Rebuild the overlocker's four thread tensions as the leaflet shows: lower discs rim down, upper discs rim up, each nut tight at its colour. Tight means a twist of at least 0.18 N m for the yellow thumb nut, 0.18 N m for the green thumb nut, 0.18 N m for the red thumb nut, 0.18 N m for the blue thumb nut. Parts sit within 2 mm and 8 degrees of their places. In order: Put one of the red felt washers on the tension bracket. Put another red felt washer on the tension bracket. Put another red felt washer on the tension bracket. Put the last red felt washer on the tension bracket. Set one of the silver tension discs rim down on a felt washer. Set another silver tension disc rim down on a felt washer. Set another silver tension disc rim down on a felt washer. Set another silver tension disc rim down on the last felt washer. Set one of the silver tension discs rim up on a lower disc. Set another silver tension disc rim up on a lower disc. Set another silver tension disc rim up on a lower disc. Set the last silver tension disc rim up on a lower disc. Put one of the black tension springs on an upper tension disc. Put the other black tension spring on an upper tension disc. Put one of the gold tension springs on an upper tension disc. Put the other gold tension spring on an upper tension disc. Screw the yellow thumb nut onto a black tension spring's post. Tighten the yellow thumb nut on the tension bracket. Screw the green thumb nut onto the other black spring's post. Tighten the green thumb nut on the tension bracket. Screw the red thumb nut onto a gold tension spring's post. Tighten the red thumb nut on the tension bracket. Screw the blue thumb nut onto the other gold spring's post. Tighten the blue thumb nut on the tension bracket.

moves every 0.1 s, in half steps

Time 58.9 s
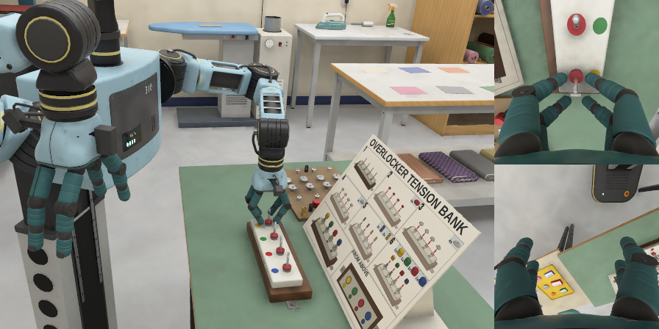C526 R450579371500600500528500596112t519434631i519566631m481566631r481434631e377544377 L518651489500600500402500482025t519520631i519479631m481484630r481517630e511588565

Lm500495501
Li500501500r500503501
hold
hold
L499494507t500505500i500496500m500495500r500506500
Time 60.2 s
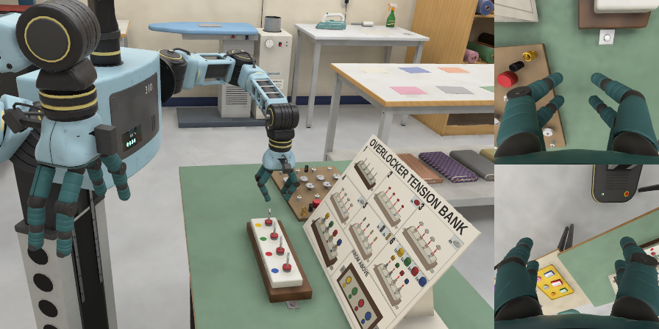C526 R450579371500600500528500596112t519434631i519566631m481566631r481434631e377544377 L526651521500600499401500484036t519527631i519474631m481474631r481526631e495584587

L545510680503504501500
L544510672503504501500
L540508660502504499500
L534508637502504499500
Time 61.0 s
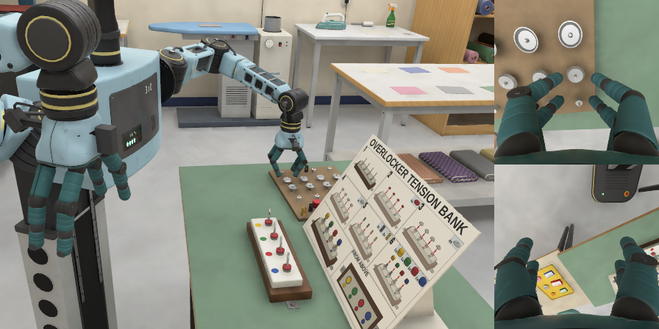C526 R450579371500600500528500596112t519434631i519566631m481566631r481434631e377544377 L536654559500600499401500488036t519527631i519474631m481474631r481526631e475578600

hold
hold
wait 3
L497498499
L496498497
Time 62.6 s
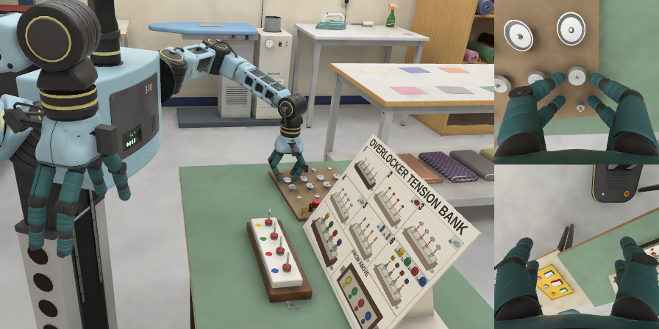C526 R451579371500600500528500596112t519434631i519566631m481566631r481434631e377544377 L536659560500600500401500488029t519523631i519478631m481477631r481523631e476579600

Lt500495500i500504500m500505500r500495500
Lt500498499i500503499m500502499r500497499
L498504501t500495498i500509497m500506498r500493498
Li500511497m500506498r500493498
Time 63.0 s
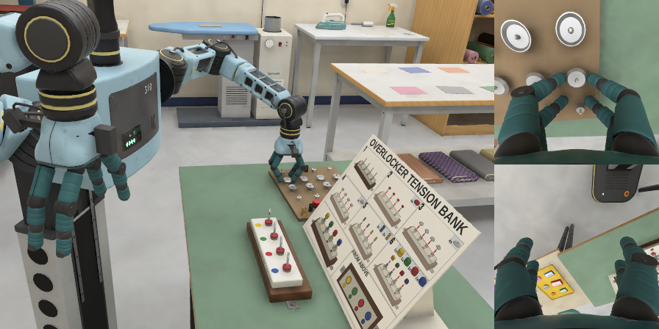C526 R450579371500600500528500596112t519434631i519566631m481566631r481434631e377544377 L536659560500600500401500488025t519520631i519479631m481481630r481518630e476579600

Lt500495499m500506498r500494498
Lm500504499
hold
hold
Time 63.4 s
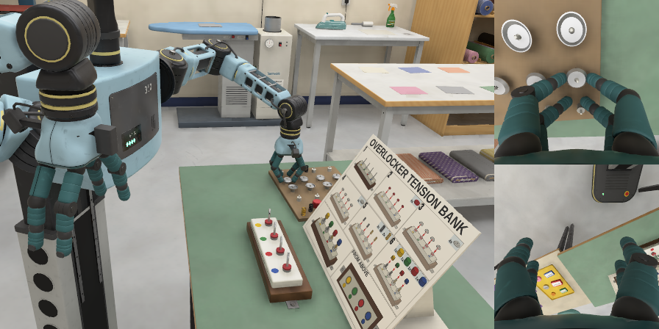C526 R450579371500600500528500596112t519434631i519566631m481566631r481434631e377544377 L536659560500600500401500488024t519520631i519480631m481487629r481513629e476579600

L498496501t500496499i500509497
L498488501t500497499i500508498m500499501r500501501
L498476501i500507498m500498501r500502501
L496464497t500498500i500505499m500496501r500504501
L494460483
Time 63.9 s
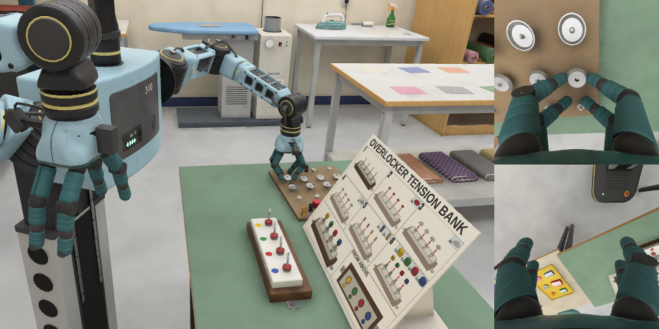C526 R451579371500600500528500596112t519434631i519566631m481566631r481434631e377544377 L536658560500600500401500488024t519520631i519480631m481486629r481514629e475578600

L494462465
L491466440t500497499
L491472416
L487474384
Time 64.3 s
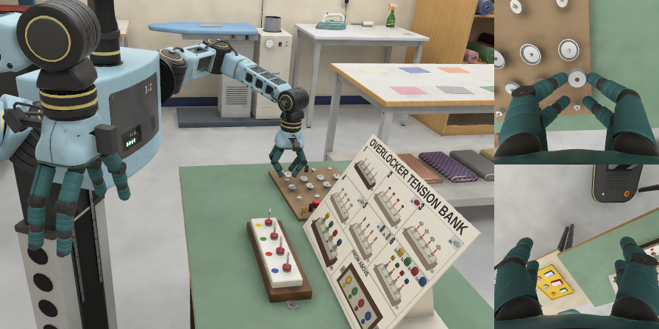C526 R450579371500600500528500596112t519434631i519566631m481566631r481434631e377544377 L535652554500600500401500488024t519521631i519480631m481483630r481517630e477579599

L484474359500498500500e576512460
L482472340
L481470330
L480470326500498500500
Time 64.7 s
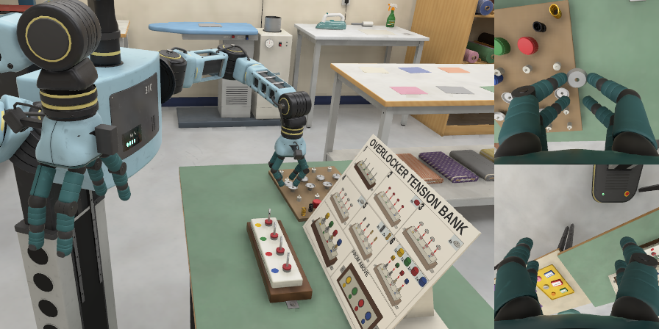C526 R451579371500600500528500596112t519434631i519566631m481566631r481434631e377544377 L533647529500600500401500487024t519521631i519480631m481483630r481517630e491581591

L479470324498496501500
L477470325
L477470325497496499500e589504369
L477472325e579496359
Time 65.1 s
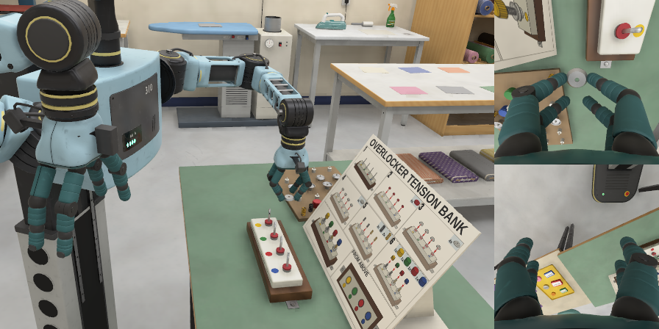C526 R451579371500600500528500596112t519434631i519566631m481566631r481434631e377544377 L531643505500600501401500485024t519521631i519480631m481483630r481517630e507583573

L479472324e567496347
L479478324499498498500
L480484326
L480490337497496499500
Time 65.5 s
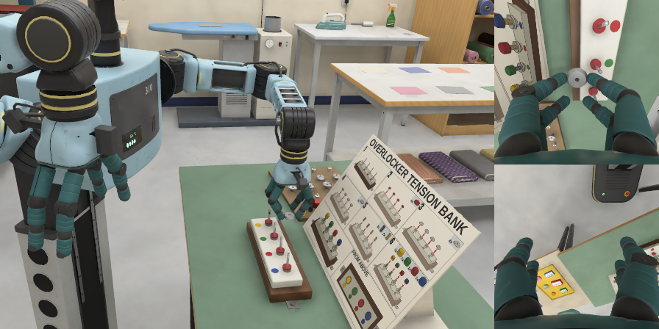C526 R451579371500600500528500596112t519434631i519566631m481566631r481434631e377544377 L528639473500600501401500484024t519521631i519480631m481483630r481517630e517583549

L481496352
L483498375
L486500400
L492502431
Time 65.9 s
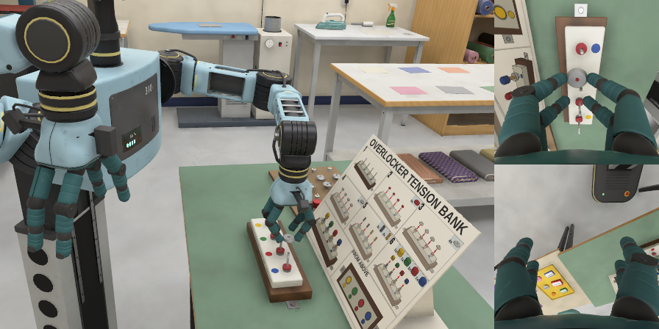C526 R450579371500600500528500596112t519434631i519566631m481566631r481434631e377544377 L526639452500600501402500482024t519521631i519480631m481483630r481517630e517583527

L496504458
L500504480
hold
L500502500
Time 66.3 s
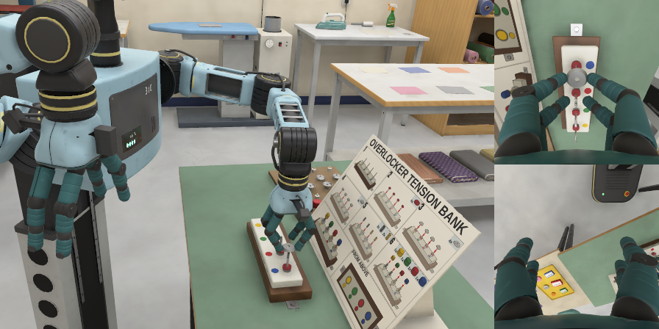C526 R450579371500600500528500596112t519434631i519566631m481566631r481434631e377544377 L526639446500600500402500482024t519521631i519480631m481483630r481517630e516583522

hold
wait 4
L500498504
hold
L498498505
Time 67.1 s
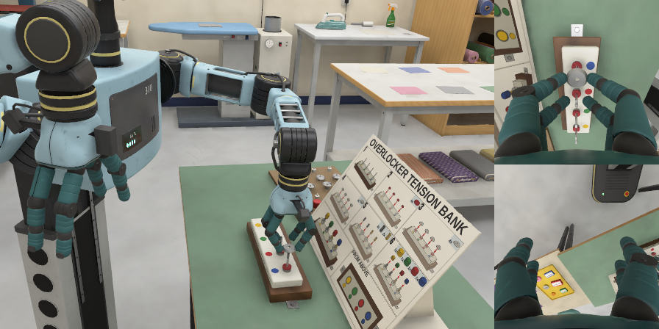C526 R450579371500600500528500596112t519434631i519566631m481566631r481434631e377544377 L526640446500600500402500482024t519521631i519480631m481483630r481517630e516583522

hold
hold
hold
L499506503
L501512502
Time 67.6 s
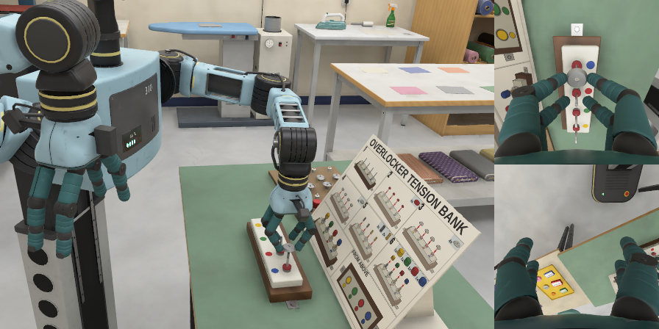C526 R450579371500600500528500596112t519434631i519566631m481566631r481434631e377544377 L526640446500600500402500482024t519521631i519480631m481483630r481517630e517583523

L501516502
L498518501
L498516501
L498514501
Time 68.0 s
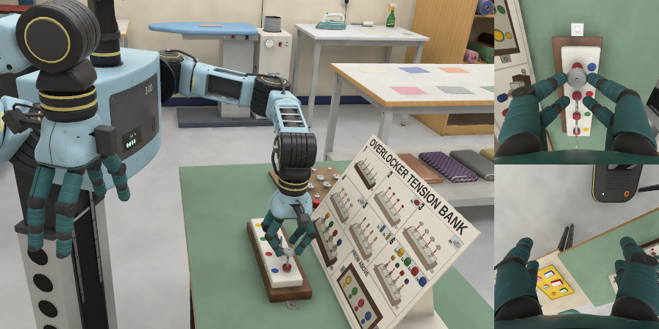C526 R450579371500600500528500596112t519434631i519566631m481566631r481434631e377544377 L526642446500600500402500482024t519521631i519480631m481483630r481517630e516585522

L499514503
L499516503
L499522503
L499526503
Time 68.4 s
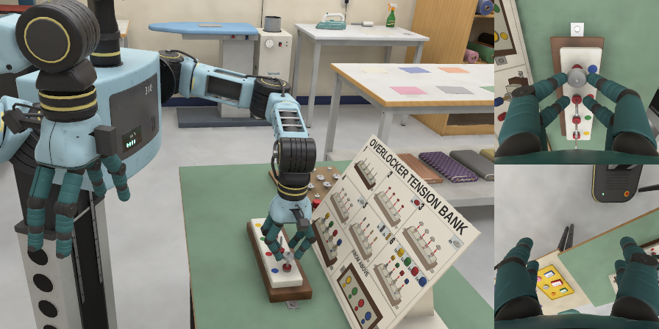C526 R450579371500600500528500596112t519434631i519566631m481566631r481434631e377544377 L526645446500600500402500482024t519521631i519480631m481483630r481517630e516586522

L499530503
L497528504
L497524504
L497518504t500498499i500504499
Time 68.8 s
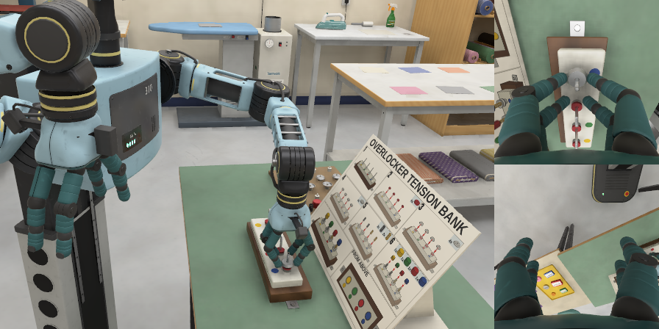C526 R450579371500600500528500596112t519434631i519566631m481566631r481434631e377544377 L526649446500600500402500482024t519521631i519480631m481483630r481517630e516588522

L499510503t500499500i500501500
Lt500501500i500499500m500499500r500501500
Lt500503500i500497500m500496500r500504500
Lt500505500i500495500m500494500r500506500
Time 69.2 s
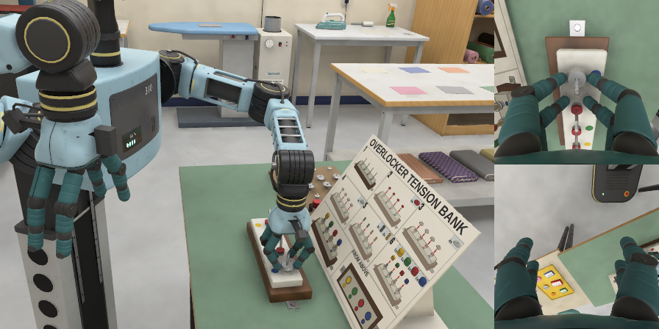C526 R450579371500600500528500596112t519434631i519566631m481566631r481434631e377544377 L526651446500600500402500482027t519522631i519479631m481482630r481518630e516588522

hold
Li500496500m500496501r500505501
Lm500497501r500504501
Lm500497501
hold
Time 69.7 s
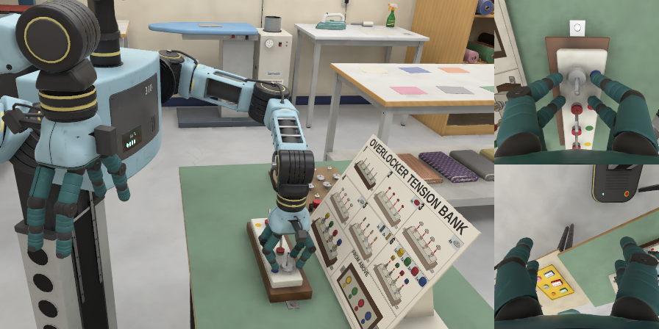C526 R450579371500600500528500596112t519434631i519566631m481566631r481434631e377544377 L526651446500600500402500482036t519526631i519474631m481475631r481525631e516588522

hold
L499490507m500499500r500501500
L499478516
L501462539
L502450565
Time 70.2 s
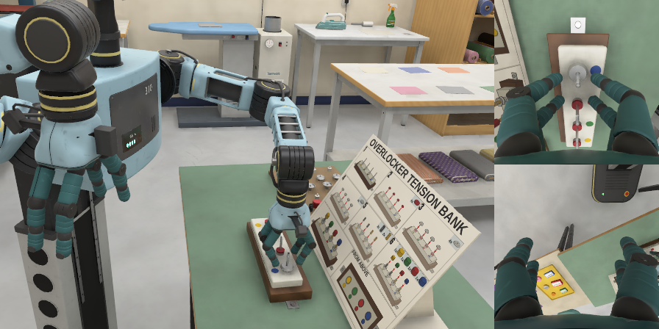C526 R450579371500600501528500596112t519434631i519566631m481566631r481434631e377544377 L526649448500600500402500482036t519526631i519474631m481474631r481526631e516587524

L505440599
L509436626
L513450649
L515472663
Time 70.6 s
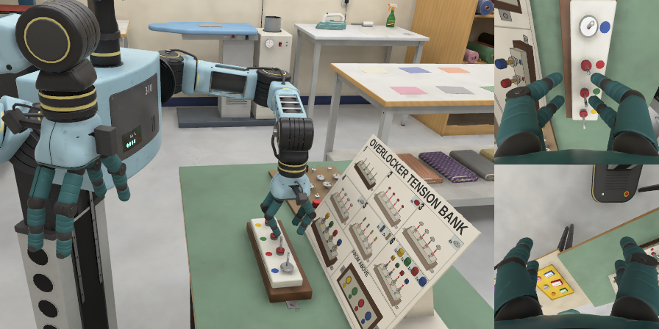C526 R450579371500600501528499596112t519434631i519566631m481566631r481434631e377544377 L527640465501600499402501482037t519526631i519474631m481474631r481526631e518583542

L518498673
L521514676
L526524676
L528528675
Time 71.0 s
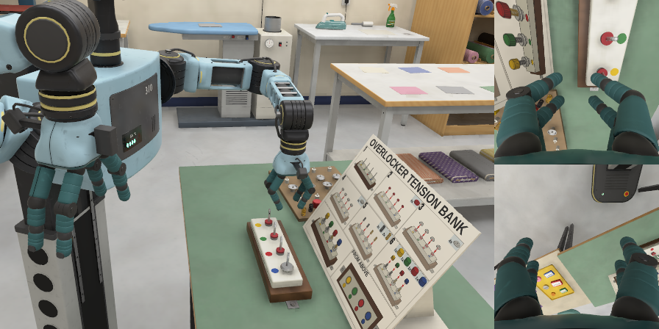C526 R450579371500600501528499596112t519434631i519566631m481566631r481434631e377544377 L530640488501600499402501482037t519526631i519474631m481474631r481526631e511583566

L531532673
L533532672
L537532673
L541530671
